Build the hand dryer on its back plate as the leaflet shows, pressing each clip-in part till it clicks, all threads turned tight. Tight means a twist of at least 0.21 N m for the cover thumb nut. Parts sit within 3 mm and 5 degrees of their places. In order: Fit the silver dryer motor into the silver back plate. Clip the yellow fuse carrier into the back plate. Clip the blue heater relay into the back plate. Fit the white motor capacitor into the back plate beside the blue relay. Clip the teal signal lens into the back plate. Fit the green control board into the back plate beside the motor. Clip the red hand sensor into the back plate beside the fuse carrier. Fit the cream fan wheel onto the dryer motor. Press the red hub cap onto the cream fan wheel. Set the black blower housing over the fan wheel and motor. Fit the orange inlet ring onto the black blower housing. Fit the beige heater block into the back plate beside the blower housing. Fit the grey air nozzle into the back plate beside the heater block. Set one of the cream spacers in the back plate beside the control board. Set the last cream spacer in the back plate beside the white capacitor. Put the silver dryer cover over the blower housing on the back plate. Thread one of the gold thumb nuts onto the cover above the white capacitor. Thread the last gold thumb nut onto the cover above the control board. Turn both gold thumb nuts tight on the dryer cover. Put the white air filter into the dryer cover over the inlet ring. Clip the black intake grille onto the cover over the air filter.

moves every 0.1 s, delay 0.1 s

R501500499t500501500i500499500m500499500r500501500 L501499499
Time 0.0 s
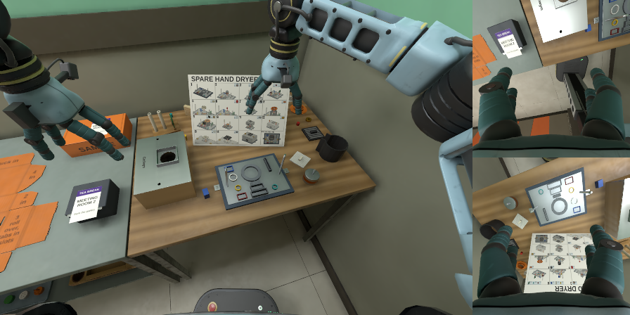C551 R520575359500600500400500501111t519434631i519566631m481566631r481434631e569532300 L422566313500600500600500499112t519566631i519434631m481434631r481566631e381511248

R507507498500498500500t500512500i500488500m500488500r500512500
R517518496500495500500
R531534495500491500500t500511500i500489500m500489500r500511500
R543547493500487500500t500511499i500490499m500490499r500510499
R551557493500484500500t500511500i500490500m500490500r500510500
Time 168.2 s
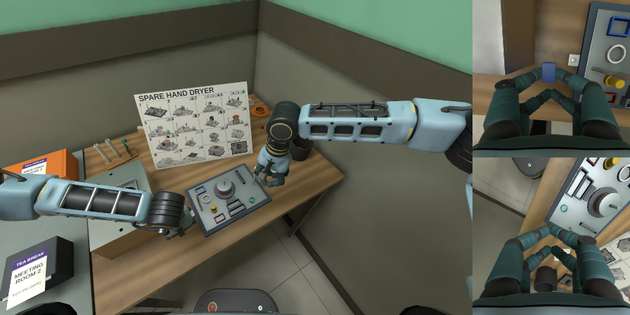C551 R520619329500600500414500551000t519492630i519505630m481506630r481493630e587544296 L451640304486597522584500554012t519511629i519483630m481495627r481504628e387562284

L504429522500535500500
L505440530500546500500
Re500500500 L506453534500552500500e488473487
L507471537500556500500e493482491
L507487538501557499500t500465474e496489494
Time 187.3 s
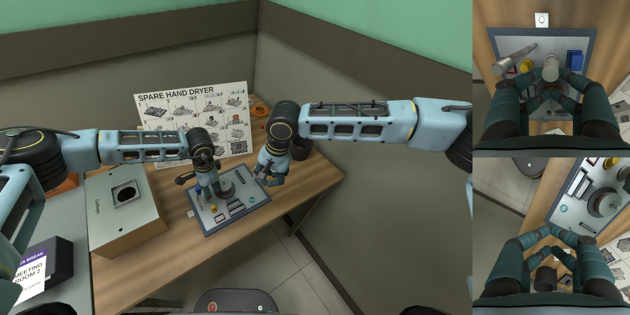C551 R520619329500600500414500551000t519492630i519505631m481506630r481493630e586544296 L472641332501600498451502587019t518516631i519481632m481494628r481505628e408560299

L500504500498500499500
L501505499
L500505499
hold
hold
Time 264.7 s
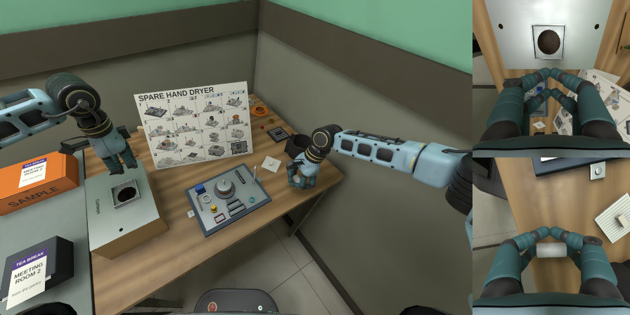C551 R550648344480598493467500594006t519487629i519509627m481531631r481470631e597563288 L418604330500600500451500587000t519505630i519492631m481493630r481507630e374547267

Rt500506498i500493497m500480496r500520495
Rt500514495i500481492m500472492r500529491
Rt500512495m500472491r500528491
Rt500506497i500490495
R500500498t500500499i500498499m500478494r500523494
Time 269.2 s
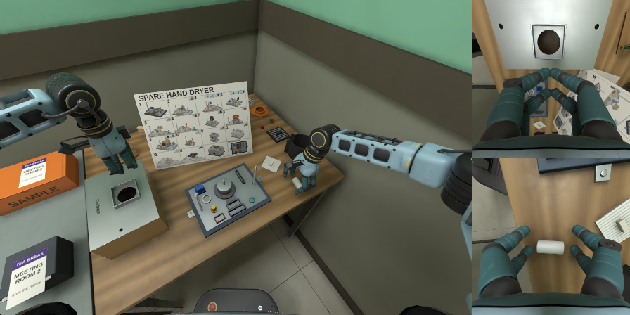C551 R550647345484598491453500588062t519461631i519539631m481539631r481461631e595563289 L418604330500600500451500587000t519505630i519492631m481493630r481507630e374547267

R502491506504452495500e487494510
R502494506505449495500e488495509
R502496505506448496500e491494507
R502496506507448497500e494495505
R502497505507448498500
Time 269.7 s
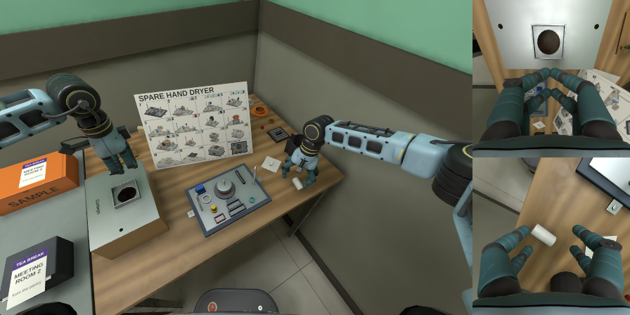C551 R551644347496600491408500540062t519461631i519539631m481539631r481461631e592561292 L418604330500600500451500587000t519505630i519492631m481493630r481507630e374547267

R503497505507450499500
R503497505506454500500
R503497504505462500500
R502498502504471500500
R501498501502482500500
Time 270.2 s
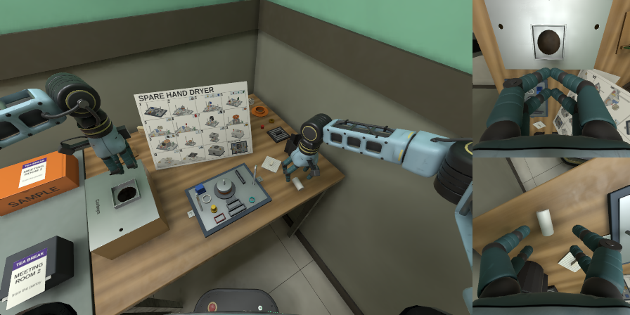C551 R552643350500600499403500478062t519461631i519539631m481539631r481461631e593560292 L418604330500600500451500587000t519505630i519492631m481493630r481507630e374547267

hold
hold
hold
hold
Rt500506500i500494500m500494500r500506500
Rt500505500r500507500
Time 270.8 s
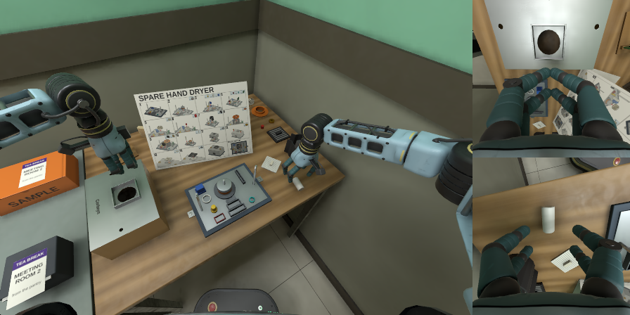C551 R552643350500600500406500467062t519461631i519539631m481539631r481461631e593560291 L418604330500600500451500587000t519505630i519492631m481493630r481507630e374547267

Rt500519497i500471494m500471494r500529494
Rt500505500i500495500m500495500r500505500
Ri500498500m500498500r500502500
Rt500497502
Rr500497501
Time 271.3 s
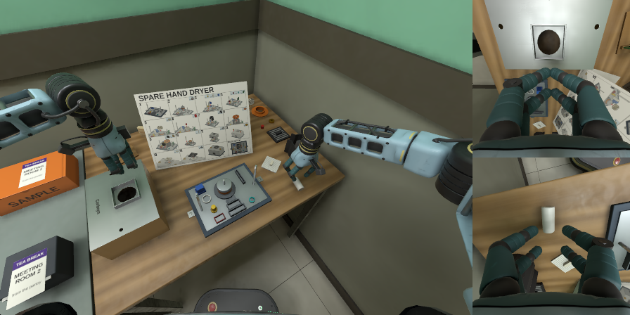C551 R552643350500600500406500467039t519471631i519527631m481527631r481474630e593560291 L418604330500600500451500587000t519505630i519492631m481493630r481507630e374547267

Rt500501500
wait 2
R502507499
R503515499501499500500
R504522499
R504525499e494509502
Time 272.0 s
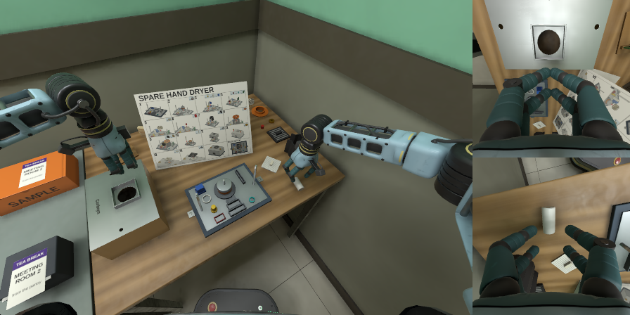C551 R553646351500600500406500466040t519472631i519528631m481528631r481472631e592562292 L418604330500600500451500587000t519505630i519492631m481493630r481507630e374547267

R504524499
R502521498
R502514498
hold
R501502499
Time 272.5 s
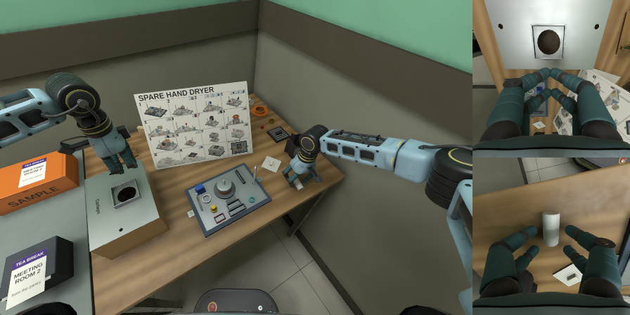C551 R554654350500600500406500466040t519472631i519528631m481528631r481472631e591565292 L418604330500600500451500587000t519505630i519492631m481493630r481507630e374547267

hold
hold
hold
Rt500512500i500489500m500489500r500512500
Ri500488500
Rt500512500i500488500m500488500r500512500
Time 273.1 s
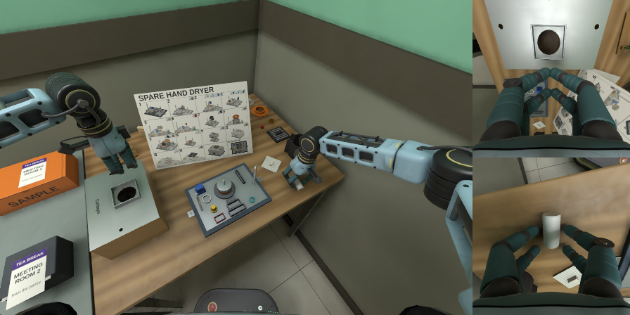C551 R554654350500600500406500466025t519480631i519521631m481521631r481479631e591565292 L418604330500600500451500587000t519505630i519492631m481493630r481507630e374547267

Rt500502500i500494500m500494500r500505500
Rt500504498i500493497m500495498r500506497
Rt500509496i500485494m500489495r500512495
Rt500513495i500481492m500485493r500516493
Rt500512495m500488494r500512494
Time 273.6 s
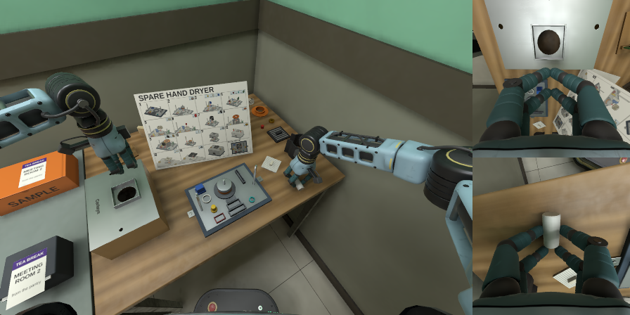C551 R554654350500600500406500466019t519483630i519518631m481508627r481493627e591565292 L418604330500600500451500587000t519505630i519492631m481493630r481507630e374547267

Rt500514495i500480492m500491496r500509496
Rm500493497r500507497
Rt500513496
hold
hold
R500486499500504501500
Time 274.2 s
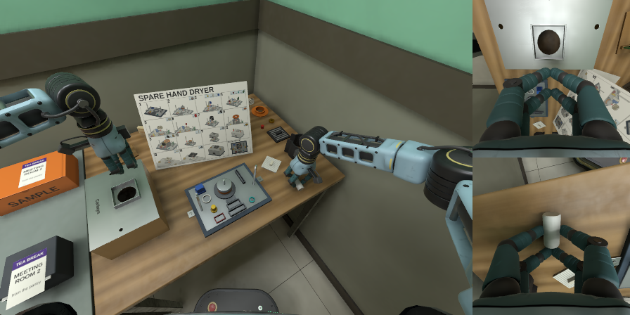C551 R554654350500600500406500466019t519483631i519518631m481507627r481495627e591565292 L418604330500600500451500587000t519505630i519492631m481493630r481507630e374547267

R500472499500509501500
R500459499500521501500
R501454499500532500500
R501454499499542500500e509479496
R501456499499548500500e507480497
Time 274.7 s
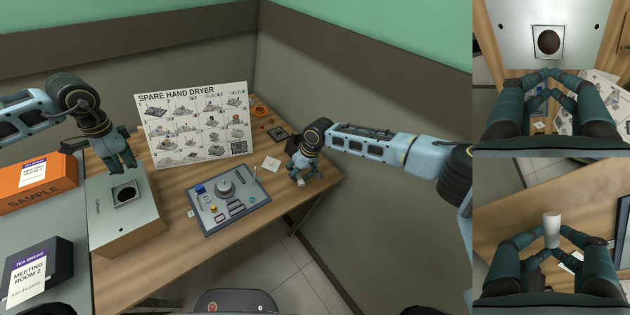C551 R554642350500600501401500489019t519483631i519518631m481507627r481495627e595559290 L418604330500600500451500587000t519505630i519492631m481493630r481507630e374547267

R500458499499551500500e505481498
R500459499499551500500e505483497
R501460499500549500500e505485497
R501463499500545500500e503485499
R501470499500538501500
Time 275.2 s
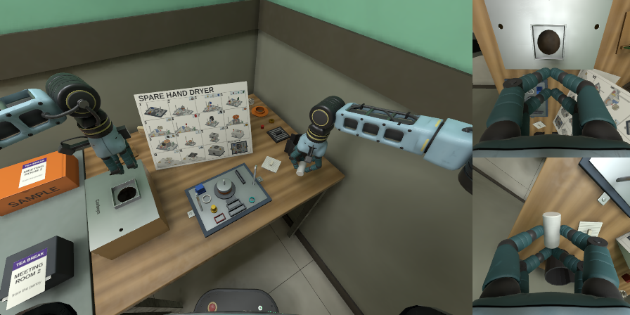C551 R554626350500600500416500554019t519483631i519518631m481507627r481495627e597552289 L418604330500600500451500587000t519505630i519492631m481493630r481507630e374547267

R500478499499529501500
R500486499
R500493498499509500500
hold
hold
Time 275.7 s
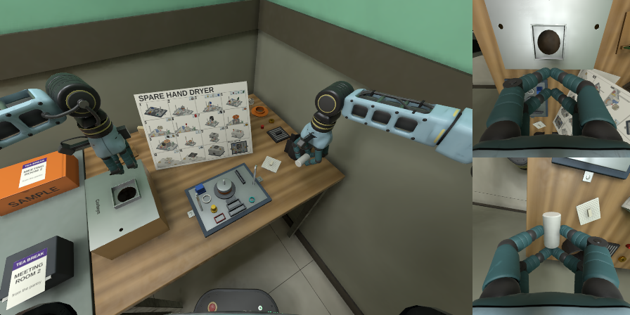C551 R554619350499600500437500578019t519483631i519518631m481507627r481495627e598550289 L418604330500600500451500587000t519505630i519492631m481493630r481507630e374547267

hold
hold
R501501497506492494500
R502503495512484488500
R503505492520475481500
R505506489527469478500
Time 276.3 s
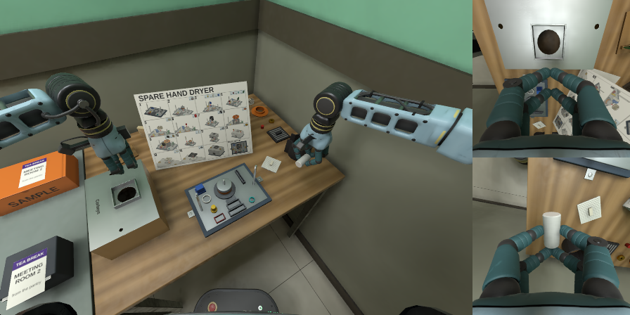C551 R554620350507600507430499572019t519483631i519518631m481507627r481495627e599549287 L418604330500600500451500587000t519505630i519492631m481493630r481507630e374547267

R506508487532466478500
R506508486535464480500
R507508486538464483500
R506508487539463487500e530515460
R506507487541464492500e532521450
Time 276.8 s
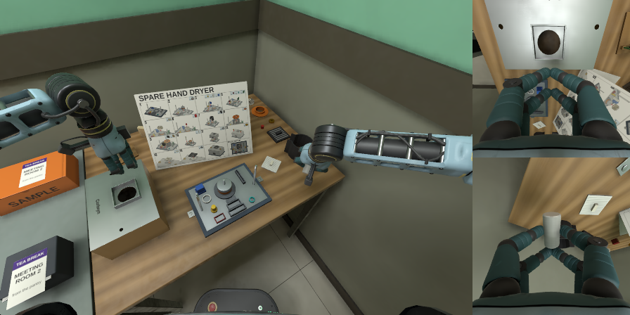C551 R558623347519581556405500532019t519483631i519518631m481507627r481495627e609551276 L418604330500600500451500587000t519505630i519492631m481493630r481507630e374547267

R506507487541464496500e530526443
R508507487541465499500e526526441
R509508487539466502500e519523448
R511510487537467504500
R511512488535467507500
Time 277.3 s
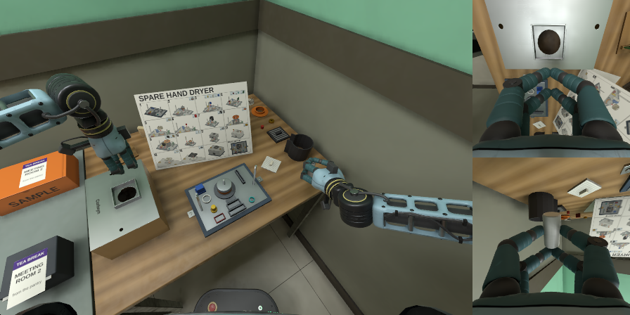C550 R559624345486537592401498485019t519484631i519518631m481507627r481495627e619560256 L418604331500600500451500587000t519505630i519492631m481493630r481507630e374547268

R508512488529470508500
R505511490523474508500
R502507492515482506500
R500503495
hold
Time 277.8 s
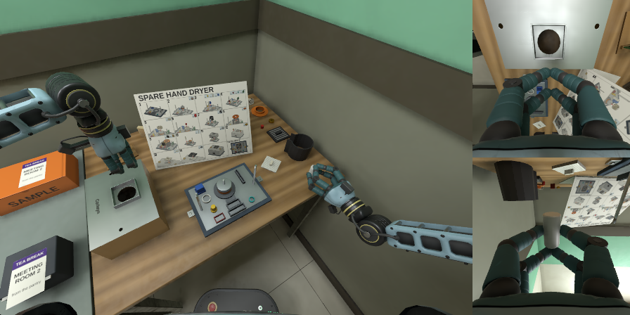C551 R561627341452501588412500452019t519484631i519518631m481507627r481495627e617565257 L418604331500600500451500587000t519505630i519492631m481493630r481507630e374547268

hold
hold
hold
R500509499
R500518499
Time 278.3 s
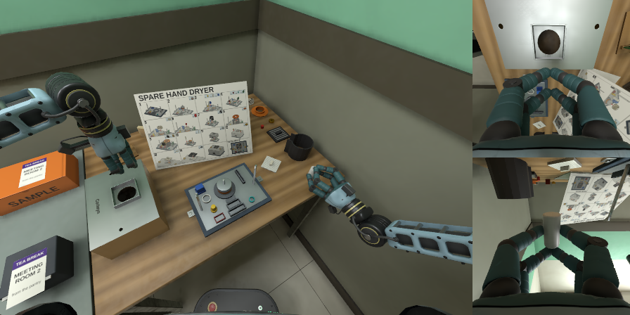C551 R561627341451500587413500451019t519483631i519518631m481507627r481495627e617566258 L418604331500600500451500587000t519505630i519492631m481493630r481507630e374547268

R500527499
R500531499
R500532499
R500532499
R500530499
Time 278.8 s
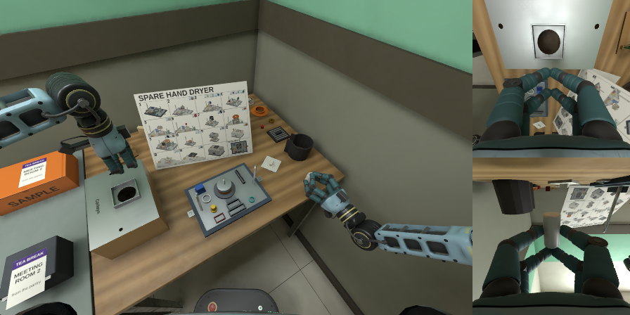C551 R561639341450499587413500450019t519483631i519518631m481507627r481495627e613573263 L418604331500600500451500587000t519505630i519492631m481493630r481507630e374547268

R500526499
R500518499
R500509499
hold
hold
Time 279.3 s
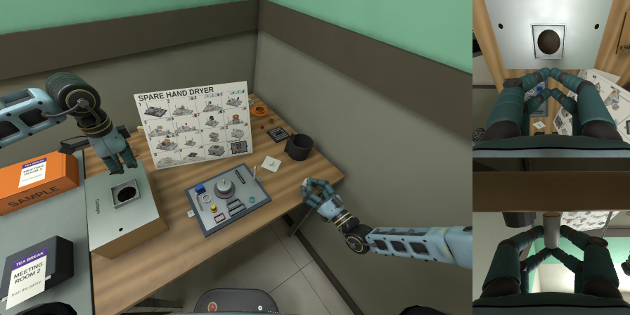C551 R561646341451500587413500451019t519484631i519518631m481507627r481495627e609578266 L418604330500600500451500587000t519505630i519492631m481493630r481507630e374547268

hold
R500500499
R500503499
R500505499
R500507499
R500506499
R500505499
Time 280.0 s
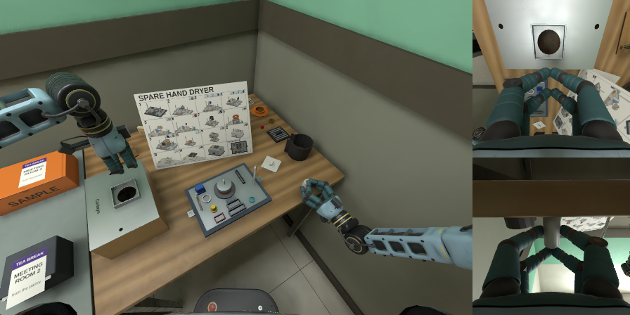C551 R561648341451500587413500451019t519483631i519518631m481507627r481495627e608579266 L418604331500600500451500587000t519505630i519492631m481493630r481507630e374547268

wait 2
R500500499
hold
Rt500512496
Rt500506498i500490497m500497499r500503499
Rt500499500i500501500m500501500r500499500
Rt500498500i500502500m500502500r500498500
Rt500496500i500504500m500504500r500496500
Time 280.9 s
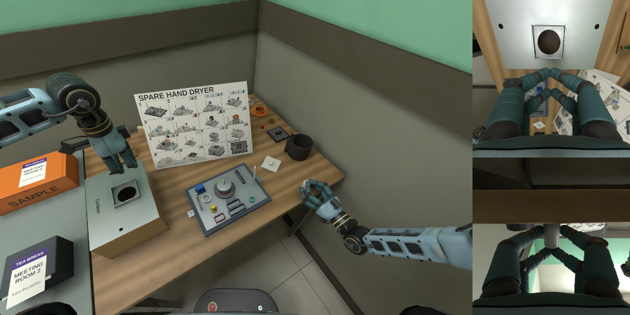C551 R561649341451500587413500451022t518482631i519520631m481508627r481493627e608580267 L418604331500600500451500587000t519505630i519492631m481493630r481507630e374547268

Rt500491500i500509500m500512502r500486502
Rt500491500m500514503r500484503
Rt500495500i500504500m500514503r500486503
Rr500491502
Rm500506501r500494501
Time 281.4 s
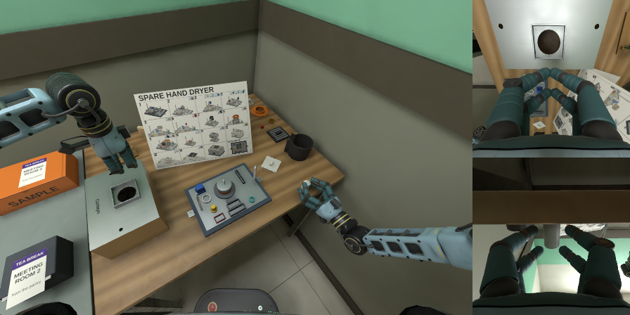C551 R561649341451500587413500451038t518473631i519528631m481523630r481477630e608580267 L418604331500600500451500587000t519505630i519492631m481493630r481507630e374547268

hold
Rm500502501
hold
R500498499
hold
R503498494
R508497485
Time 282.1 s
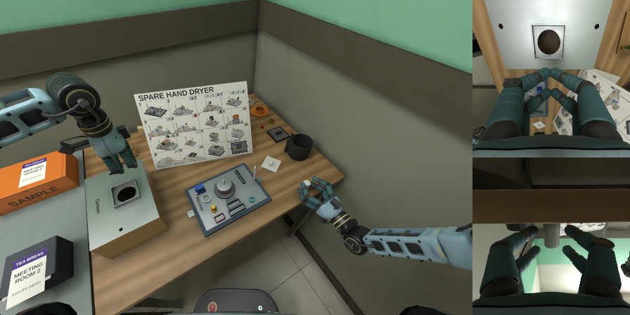C551 R561649341451500587413500451038t518473631i519528631m481527631r481474631e608579266 L418604331500600500451500587000t519505630i519492631m481493630r481507630e374547268

R511491480
R511480480500499501500
R508470485
R505463491
R502459495
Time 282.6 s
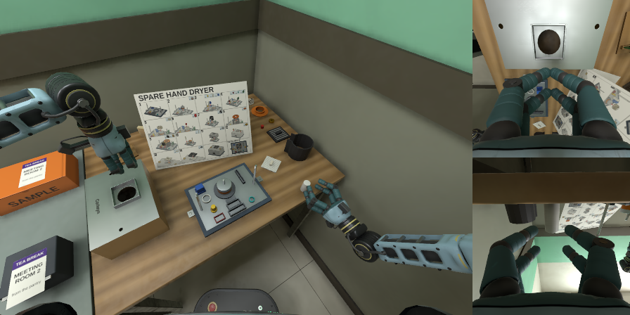C551 R565643334450500587413500450038t518473631i519528631m481527631r481474631e614573260 L418604331500600500451500587000t519505630i519492631m481493630r481507630e374547268

R501458498500500500500
R500459499
R500462499
R499471499
R500483499
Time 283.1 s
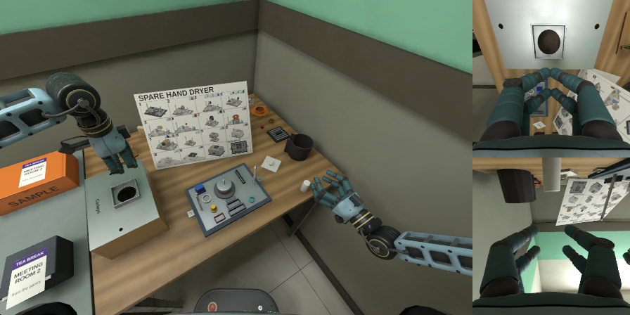C551 R565627334451501587413499451038t518473631i519527631m481527631r481474631e620563251 L418604331500600500451500587000t519505630i519492631m481493630r481507630e374547268

R500492499
hold
hold
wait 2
Re500504495
Re500507492
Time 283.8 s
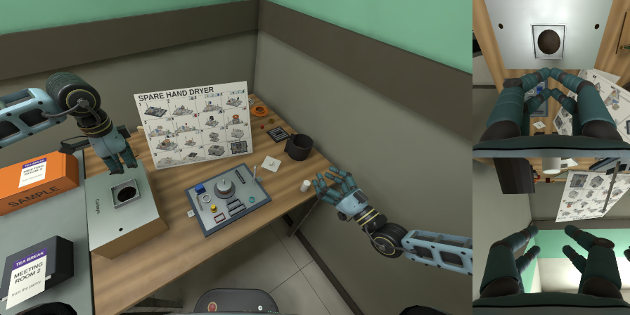C551 R565624334450500587413500450038t518473631i519527631m481527631r481474631e620562249 L418604331500600500451500587000t519505630i519492631m481493630r481507630e374547268

R500500499e500508489
Re500508490
hold
Re500507490
hold
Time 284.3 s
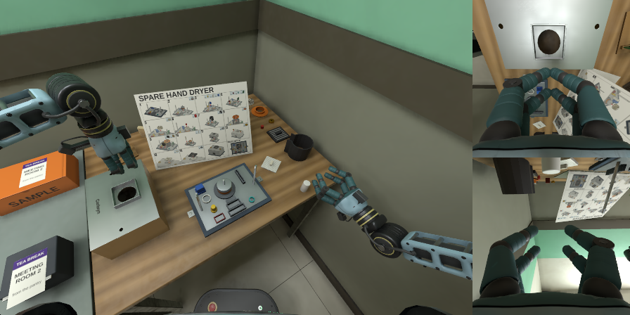C550 R565624334450500587413499450038t518473631i519527631m481527631r481474631e620565246 L418604331500600500451500587000t519505630i519492631m481493630r481507630e374547268

Re499509488
Re499509489
Re499510487
R500499499499500499500t500495500i500505500m500506500r500494501e499508488
R499501501493499495500
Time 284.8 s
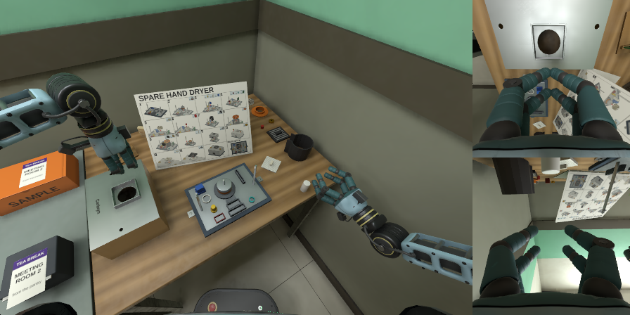C550 R565624334450500587413499450038t518473631i519528631m481527631r481474631e620568241 L418604331500600500451500587000t519505630i519492631m481493630r481507630e374547268

R497503504486497490500m500505500
R495507508476495484500r500498500
R493510511467494479500
R490511511463492476500
R491510510462492474500e498506508
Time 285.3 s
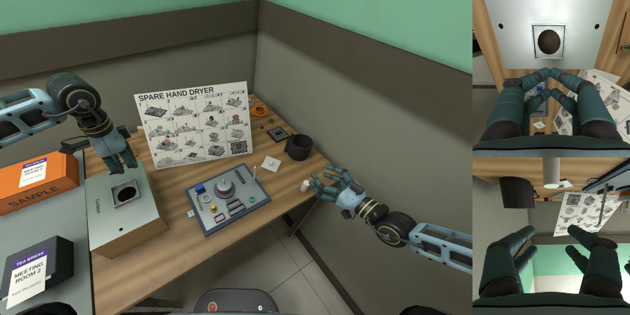C550 R564628337449532580416501446047t518468631i519532631m481532631r481468631e621562241 L418604331500600500451500587000t519505630i519492631m481493630r481507630e374547268

R491511510462492473500e492529515
R493512511461493470500
R493513512461493469500
R491513512461493468500
R489512512463493468500
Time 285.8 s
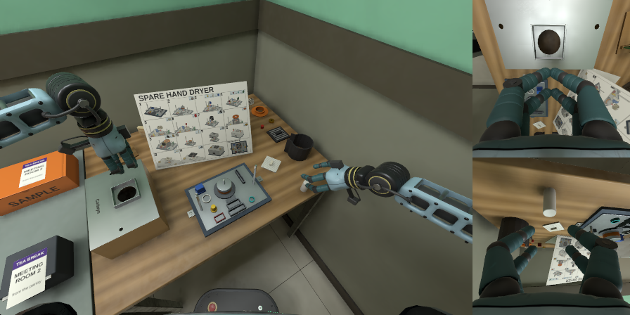C550 R560634341464582544422500437047t518468631i519532631m481532631r481468631e614578253 L418604331500600500451500587000t519505630i519492631m481493630r481507630e374547268

R488511512466493469500
R489509510472494474500e452510567
R491506507478495479500
R495504503486496486500
R498502500493498492500
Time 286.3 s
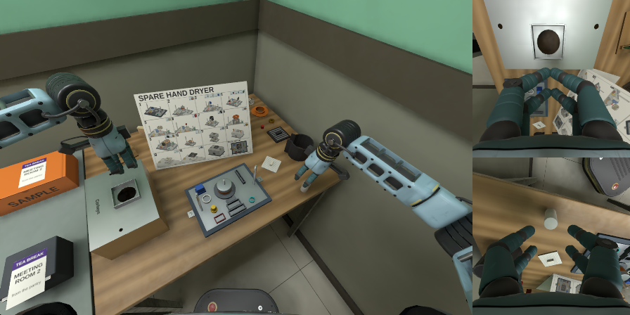C551 R558639344495600504428500431047t518468631i519532631m481532631r481468631e598584276 L418604330500600500451500587000t519505630i519492631m481493630r481507630e374547267

R500501499
hold
hold
hold
R500508500
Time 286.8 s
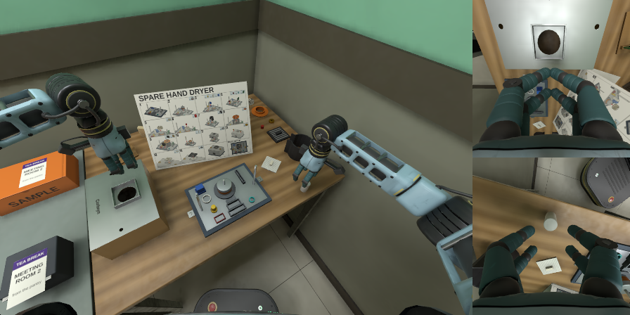C551 R557639345500600500429500430047t518468631i519532631m481532631r481468631e596584278 L418604330500600500451500587000t519505630i519492631m481493630r481507630e374547267

R500517500
R500522500
R501521500
R501514500500500500500
hold
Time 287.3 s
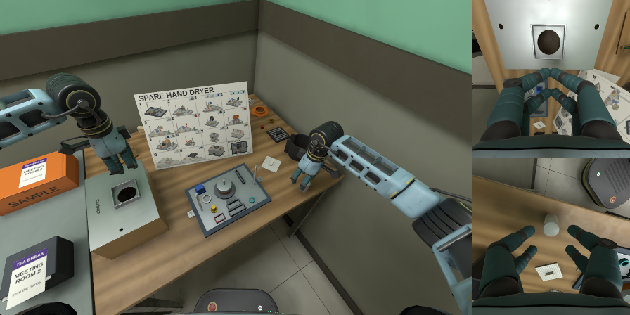C551 R557646345500600500429500430047t518468631i519532631m481532631r481468631e595586278 L418604330500600500451500587000t519505630i519492631m481493630r481507630e374547267

hold
R500500499
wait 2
Rt500512500i500488500m500488500r500512500
hold
Rt500512500i500487500m500488500r500513500
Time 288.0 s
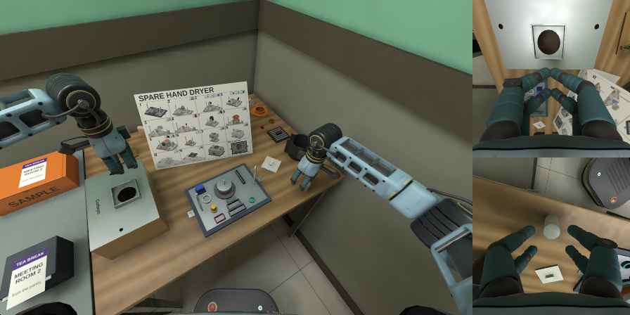C551 R557647345500600500429500430037t518474631i519528632m481527631r481473631e595586278 L418604330500600500451500587000t519505630i519492631m481493630r481507630e374547267

Rt500512500i500487500m500487500r500513500
Rt500502499i500497499m500498499r500503499
Rt500504498i500492497m500493497r500507497
Rt500509496i500484493m500488494r500512494
Rt500512495i500480491m500484493r500516493
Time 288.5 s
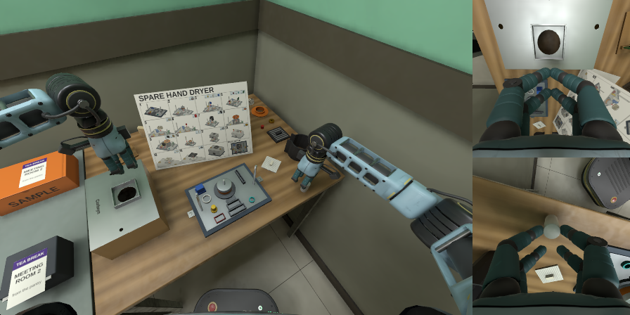C551 R557647345500600500429500430021t518482631i519519631m481515630r481486630e595586278 L418604330500600500451500587000t519505630i519492631m481493630r481507630e374547267

Ri500481492
Rt500513495i500480492m500492497r500508497
hold
hold
R493488498
R484476497500501500500
